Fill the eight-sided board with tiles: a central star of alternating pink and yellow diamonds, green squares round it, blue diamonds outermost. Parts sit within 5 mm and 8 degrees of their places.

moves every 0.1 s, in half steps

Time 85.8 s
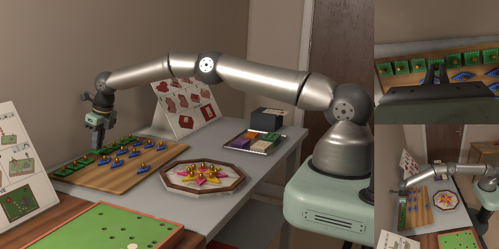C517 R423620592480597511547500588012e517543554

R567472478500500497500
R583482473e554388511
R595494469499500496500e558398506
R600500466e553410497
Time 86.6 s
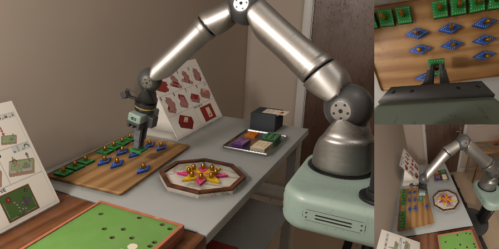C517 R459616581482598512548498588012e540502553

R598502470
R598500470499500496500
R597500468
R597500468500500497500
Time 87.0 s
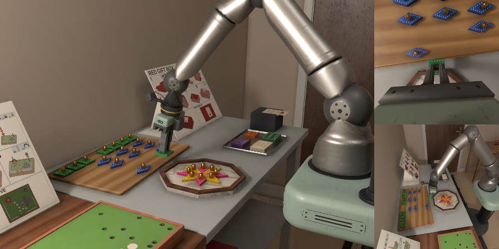C517 R483616573484598512548497588012e550490548

R598500470500500497500
R598500470500500497500
R598502470500500497500
R597502468500500497500
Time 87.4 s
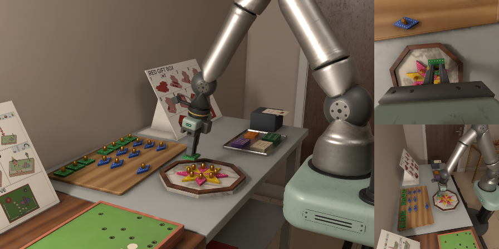C517 R502616567485598512548496588012e559482541

R595500469500500497500
R589500471500500497500
R579502474500500497500
R558510480
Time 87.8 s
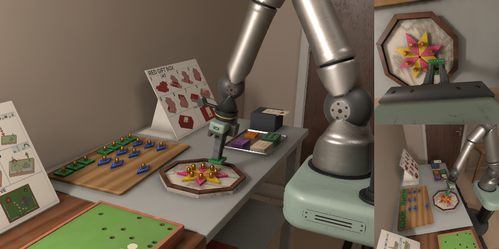C517 R523616561486598513547495588012e566476535

R536516487500500497500
R516512495
hold
R500502500
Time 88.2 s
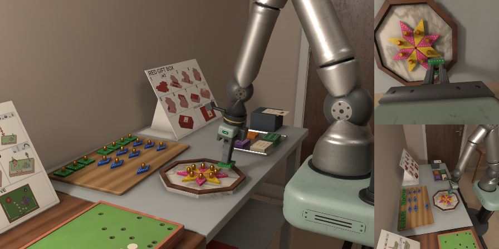C517 R529618558488598513547494588012e565476533

hold
hold
hold
hold
R500512500
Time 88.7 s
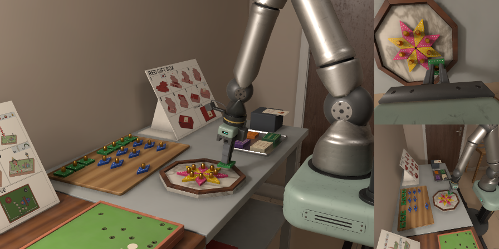C517 R529619558488598513547494588012e564477533

R500522500
R498522501
R498516501
R497512500
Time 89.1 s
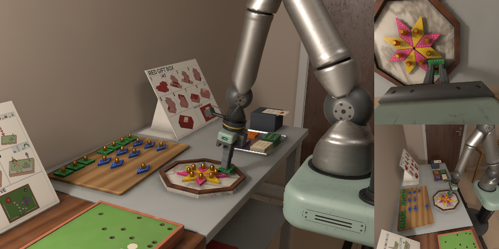C517 R529623558488598513547494588012e559479534

R497510500
R499510498497500510500
R500510500495500516500
R500506500497500512500
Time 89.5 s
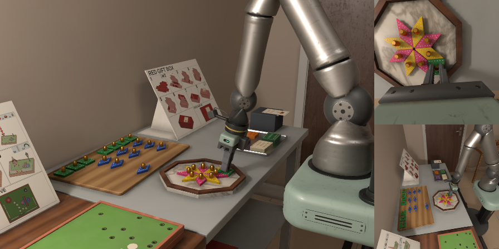C517 R529626558481597511548499588012e557481536

R499502498498500504500
hold
hold
hold
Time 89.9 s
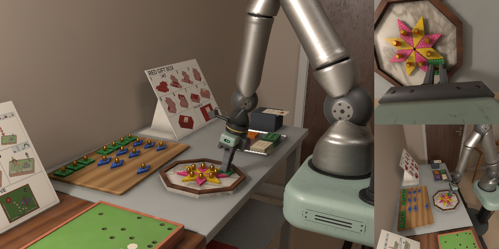C517 R529626558480597511548500588012e558481537

R500500500500500500514
hold
hold
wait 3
R501484502
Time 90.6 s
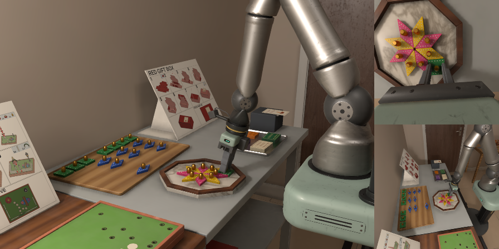C517 R529626558480597511548500588026e558481537

R500468503
R492464509501504502500
R479472519501506502500
R463484537501510502500
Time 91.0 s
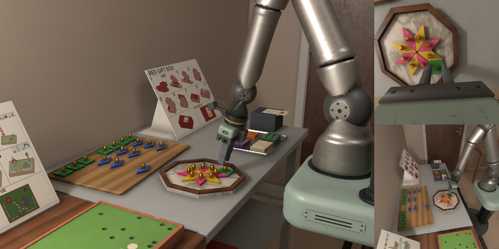C517 R527619560480597512550500587026e566477537

R446494555502512503500
R432500566502512503500
R427502572502512503500
R425500576502512503500e473530544
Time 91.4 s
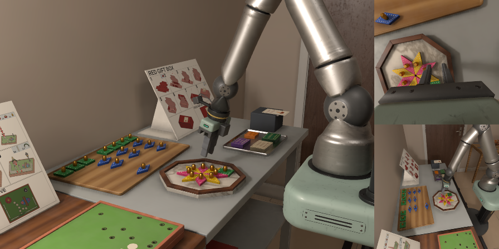C517 R513618574479597515558500582026e562482544

R424500574505512504500e473532541
R425500576505512504500e471536538
R424500574502512503500e470538536
R424500574502512503500e467540533
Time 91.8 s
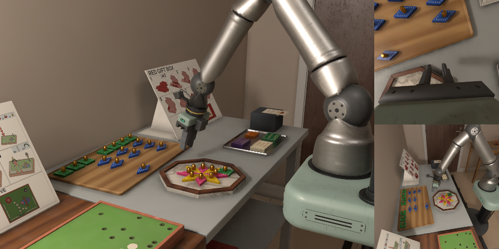C517 R498618588479596519564499577026e556490554

R424500574504512505500e466542531
R424498574504512505500e466546531
R424498574504512505500e465550530
R424500574505512504500e462556529
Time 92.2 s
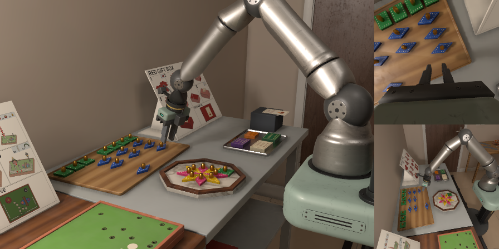C517 R479618607478595523572499570026e549500561

R424500574504512502500e461560528
R425500576502512503500
R425500576504512505500
R424500574504512505500
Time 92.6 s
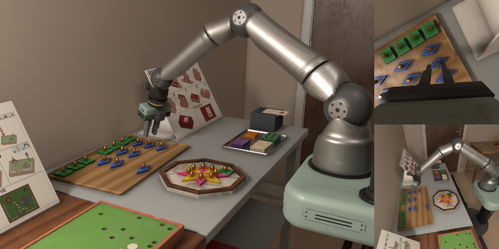C517 R463618624479594527578499563026e540515567

R424500572505512504500
R430500570505514504500
R437500562504512505500
R456508544504510505500
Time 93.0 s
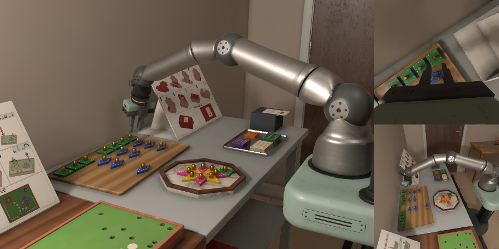C517 R448618638480593531584500555026e530538570

R472516526504508502500
R485510514
hold
R500498503501500502500
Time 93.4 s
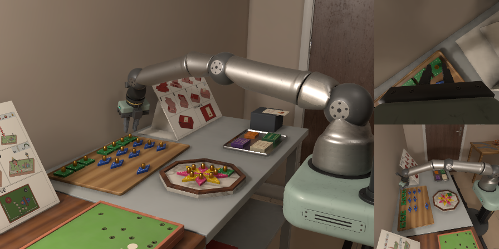C517 R444621642480592533586500552026e527549570

hold
R500500500
hold
hold
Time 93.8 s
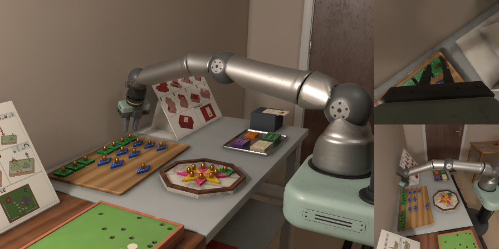C517 R444621642480592534586500552026e527548570

hold
R500516500
R499532498
R499532498
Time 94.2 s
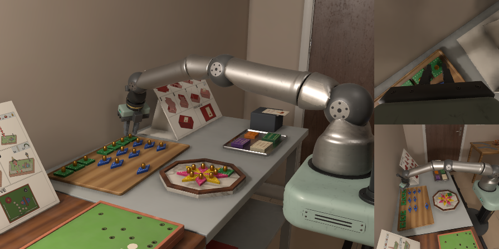C517 R444625642480592533586500552026e527550570

R500518500
R500508500
hold
hold
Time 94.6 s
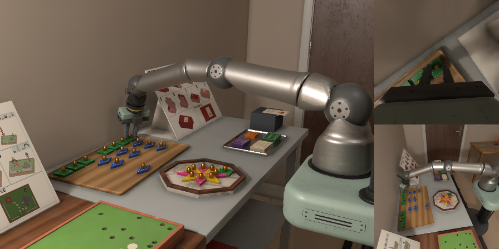C517 R444627642480592534586500552026e527552570

R500500500500500500474
hold
hold
hold
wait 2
